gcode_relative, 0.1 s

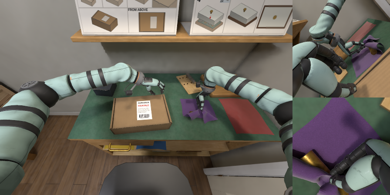R 461 -323 36, -81 6 -58, 58 -4 -82, 0, tips 12 29 104, 18 37 104, 3 36 104. L 495 -62 144, 2 -39 -92, -3 92 -39, 29, tips 12 -19 104, 18 -60 105, 3 -60 105. Base. Head 0 43. Camera 156 -1 536, 62 0 -79, 0 -100 0

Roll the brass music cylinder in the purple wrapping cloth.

T1 G91 G1 X1.5 Y-0.3 Z-0.8 A0.0 B0.3 C0.0 S0.0
T2 G91 G1 X0.0 Y0.0 Z0.0 A0.0 B0.0 C0.0 S28.8
